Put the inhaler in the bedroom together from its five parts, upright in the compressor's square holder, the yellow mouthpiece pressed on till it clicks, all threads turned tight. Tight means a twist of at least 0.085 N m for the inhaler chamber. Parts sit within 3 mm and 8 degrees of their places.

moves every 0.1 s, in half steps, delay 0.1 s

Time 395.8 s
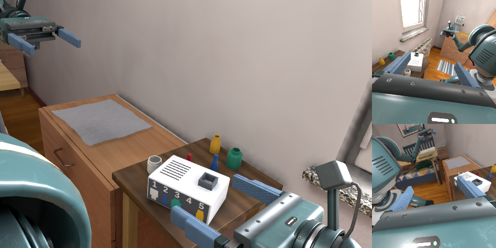C527 R515563323433517572573504568110e513600240 L432542413583519447446502416110e348583403

hold
B500501497
B500504491
B499508481
B499512471
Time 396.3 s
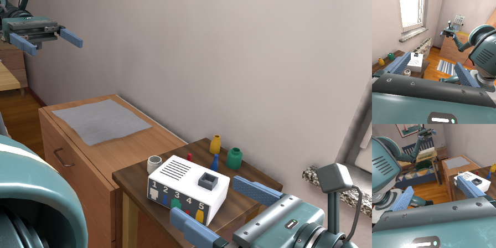C527 R515563322434517573574504567110e511600239 L433542413582519445444502417110e349583404

B499516462
B499520454
B499523446
B499526440
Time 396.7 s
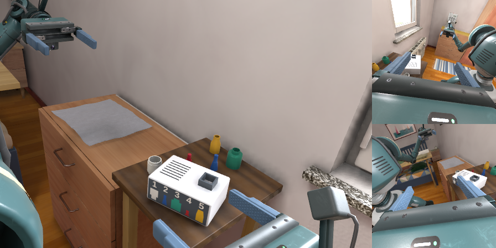C527 R511563315443517580582504557110e499600233 L441542415574519436434502424110e355583415

B499528433
B499530427
B499532423
B499534420
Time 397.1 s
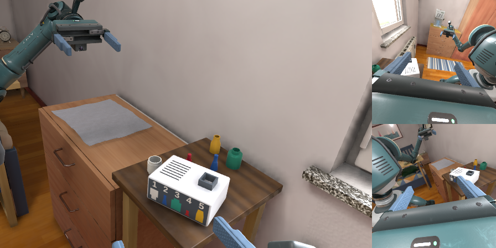C527 R503563304461517590592504539110e475600227 L454542417560519422420502440110e370583433

B500534419
B500535418
B499534419
B499534419
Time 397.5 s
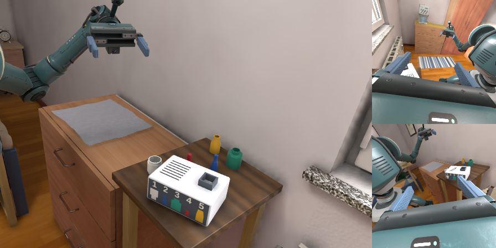C527 R490563293484517597599504516110e445600225 L471542415539519410408502461110e392583451

B499532423
B499532425
B499529431
B500527437
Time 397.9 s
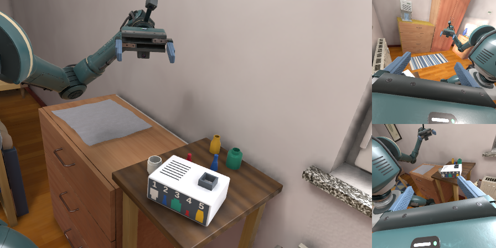C527 R476563287507517598600504493110e416600231 L485542409517519403402502483110e417583463

B500524443
B499520451
B499517458
B499514467
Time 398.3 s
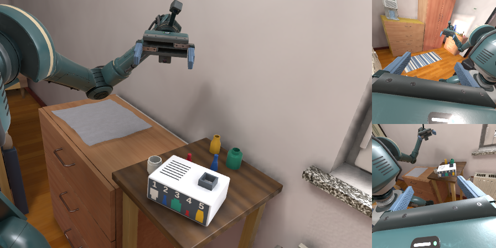C527 R465563284523517596597504476110e396600239 L494542403501519402400502499110e438583467

B499510477
B499506487
hold
hold
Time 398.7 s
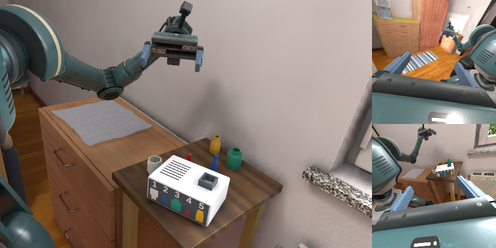C527 R461563283528517594595504471110e388600244 L497542401495519402400502505110e446583468

L495524509504496501460 B500500500
L489554519510490504460
L484586531518480507460
L480608538528470511463
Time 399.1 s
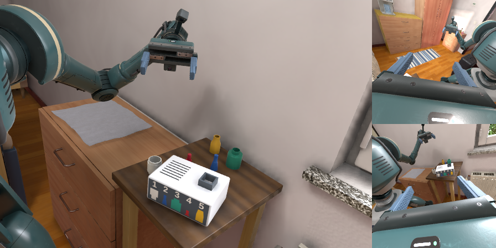C527 R461563283528517594596504471110e388600244 L496550404500524403400500500095e442585469

L479620543534460513500
L479624545536454513500e395538486
L479624548536452513500e395538475
L481624550536452513500
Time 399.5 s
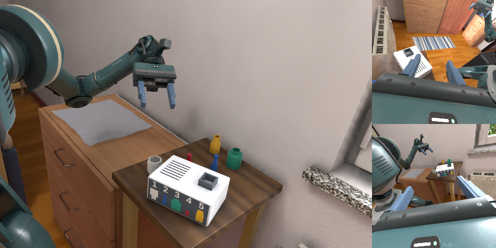C527 R461563283528517594596504471110e388600244 L491575413526547415405495469063e420593469

L481622547532454509500
L482616542526460507500
L485592532517472504500
L491566519510484504500
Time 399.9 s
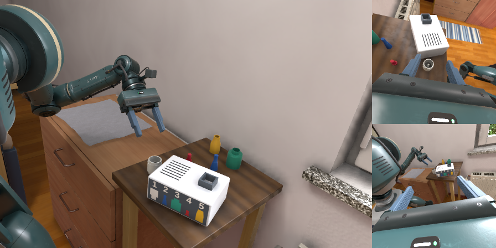C527 R461563283528517594596504471110e388600244 L488600422546564438420499440063e398600460

L496536510506492502500
hold
hold
hold
L508522491
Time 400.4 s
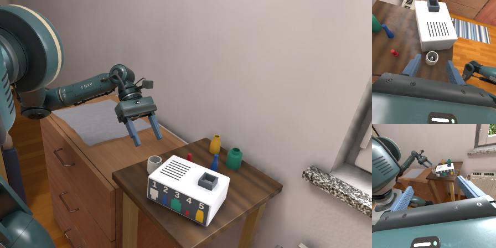C527 R461563283528517594596504471110e388600244 L487607424548567443424500435063e392601456

L516546482
L524562476
L526564473
L521554476
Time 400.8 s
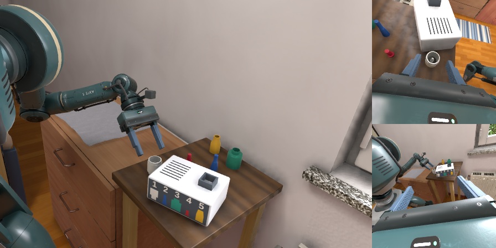C527 R461563283528517594596504471110e388600244 L490615421548567443424500435063e392603454

L514534483
L507516492
hold
hold
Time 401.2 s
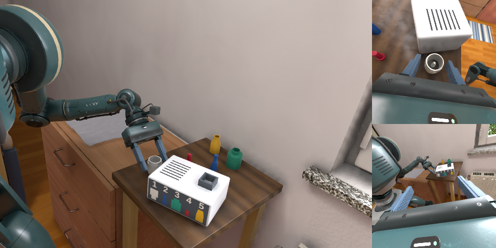C527 R461563283528517594596504471110e388600244 L494623417548567443424500435063e394605452

hold
L500500500500500500475
hold
hold
hold
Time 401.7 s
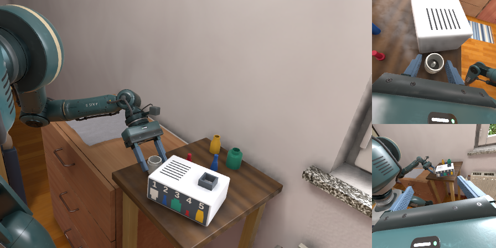C527 R461563283528517594596504471110e388600244 L493623418548567443424500435054e394605452

hold
hold
L500486500500498500500
L500462500500496500496
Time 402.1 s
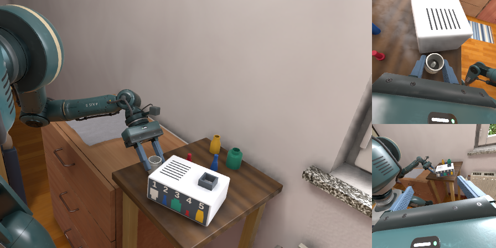C527 R461563283528517594596504471110e388600244 L493623418548567443424500435040e394605452

L506432505502492501500e522496514
L517406514502486501500
L532394525502482501500
L546394532502478501500
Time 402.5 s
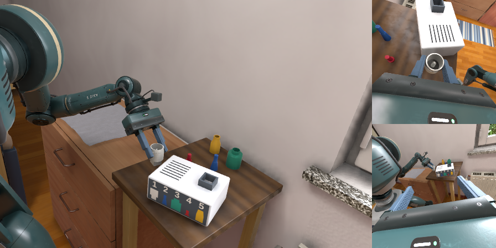C527 R461563283528517594596504471110e388600244 L495610419551568447428500431040e399604455

L563400528502474501500
L578406517502472501500
L587428488500472500500
L587460451500472500500e608458519
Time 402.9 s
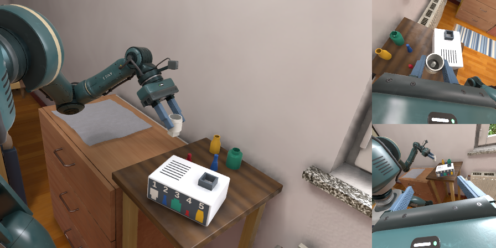C527 R461563283528517594596504471110e388600244 L508588424559569458442500419040e419596466

L578494422500472497500e600480491
L562520403500472497500e590506464
L543538395498476496500e575532438
L532546393498480496500e561546420
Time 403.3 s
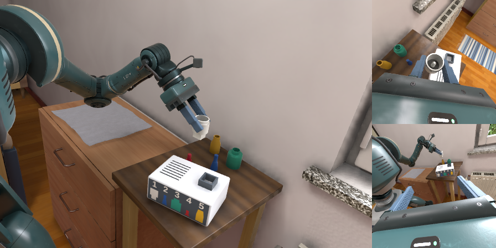C527 R461563283528517594596504471110e388600244 L524585410567569471460500408040e441591465

L523544403498486499500
L514536425498492499500
L505522454498496499500
L501510480
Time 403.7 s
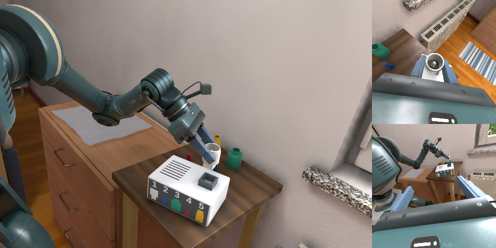C527 R461563283528517594596504471110e388600244 L530593391571567479471500404040e451599451

hold
hold
hold
L499514502
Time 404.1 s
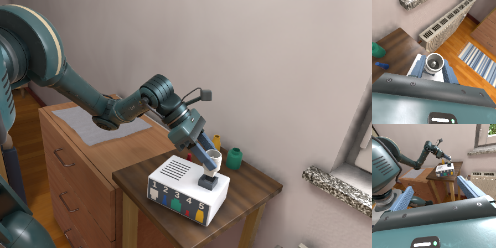C527 R461563283528517594596504471110e388600244 L530594389571567479472500404040e452600448

L499526502498500499500
L499526502
L500520500
L500518500
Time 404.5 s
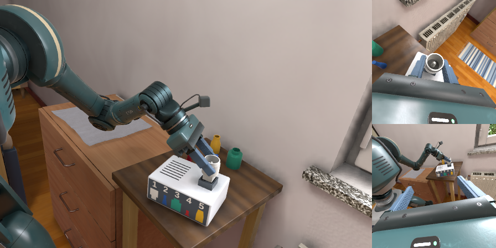C527 R461563283528517594596504471110e388600244 L530599389572566478472499404040e449601449

L500518500
L500518500
L500516500
L498510499
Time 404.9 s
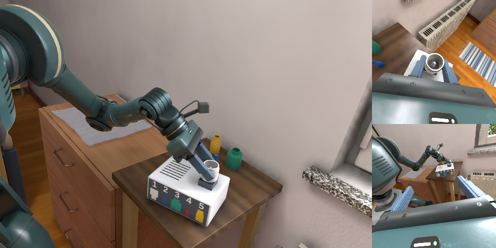C527 R461563283528517594596504471110e388600244 L530603389571567479472499404040e447602450

hold
hold
hold
L500502500500500500518
L500500500
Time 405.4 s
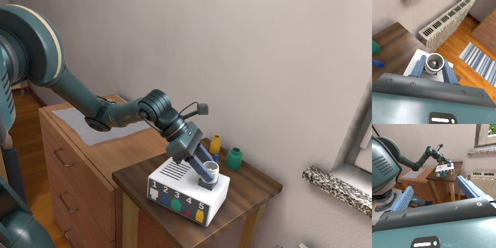C527 R461563283528517594596504471110e388600244 L530603389572566478472499404040e446603450

L500494500
L500486500
L493468502
L485450508500498500500
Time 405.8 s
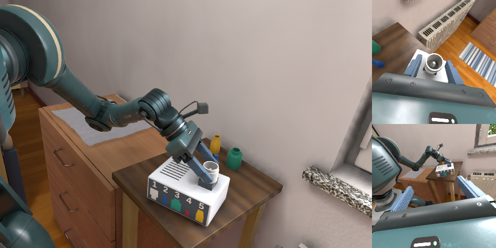C527 R461563283528517594596504471110e388600244 L530602389572566479472499404058e446602450

L474446536
L470460569500498497500
L481492592498500496500
L497522601498500496500e413478565
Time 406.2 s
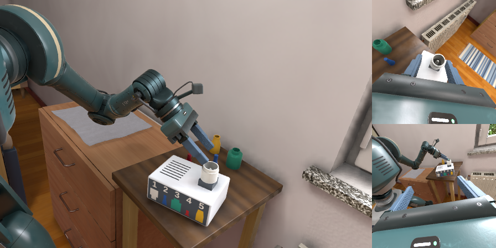C527 R461563283528517594596504471110e388600244 L525592396573566479473500404058e445598456

L513540601501498496500e415484546
L522548601501498496500
L526550599498498496500
L528552593498498496500
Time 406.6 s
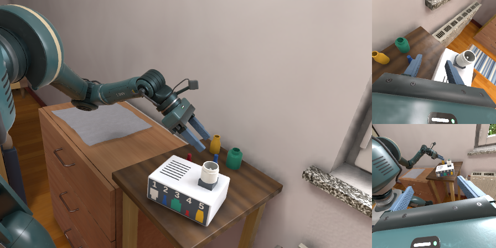C527 R461563283528517594596504471110e388600244 L527599418575563479473500404058e427594467

L525544575
L518532555501498498500
L509516529
hold
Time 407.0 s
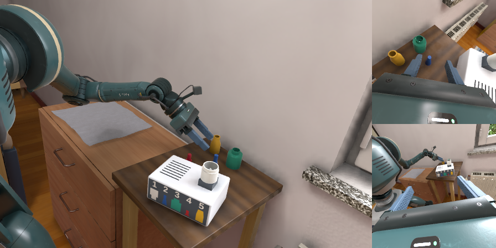C527 R461563283528517594596504471110e388600244 L532608434576561479474500403058e421592470

L500502500
hold
hold
hold
L511514496500500500475
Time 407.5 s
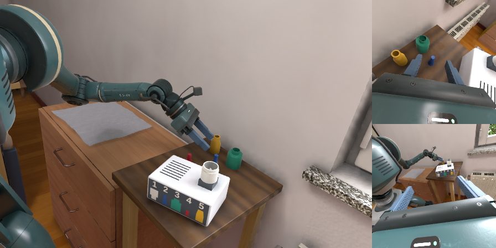C527 R461563283528517594596504471110e388600244 L532609435576561480474500403058e420592470

L524528494
L531538492
L531540492
L525534492
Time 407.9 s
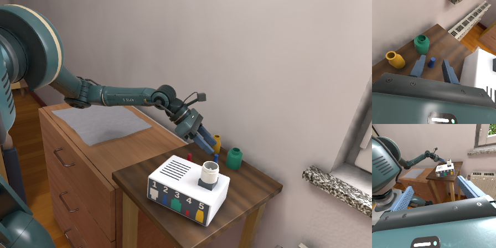C527 R461563283528517594596504471110e388600244 L536614434576562480474500403038e424594468

L518526494
L508514497
hold
hold
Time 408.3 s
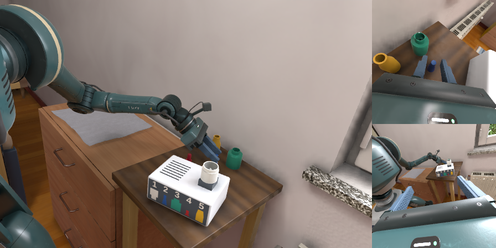C527 R461563283528517594596504471110e388600244 L540620433576561480474500403033e427596465

hold
L500500500500500500476
hold
hold
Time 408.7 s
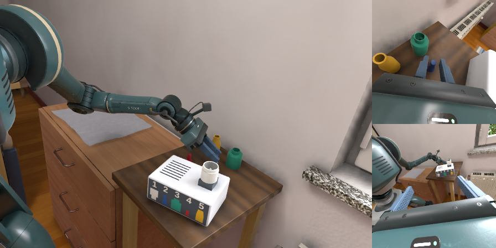C527 R461563283528517594596504471110e388600244 L540620433576561480475500403023e427597465

hold
hold
hold
L498486499500500500497
L498462493
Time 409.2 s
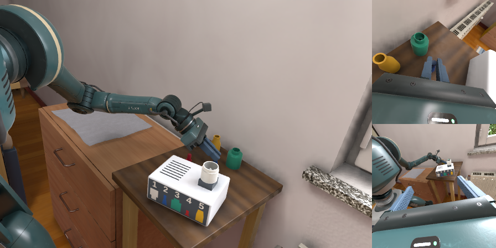C527 R461563283528517594596504471110e388600244 L540620433576561480475500403011e427597465

L496434478
L491414458
L486404440
L482404426
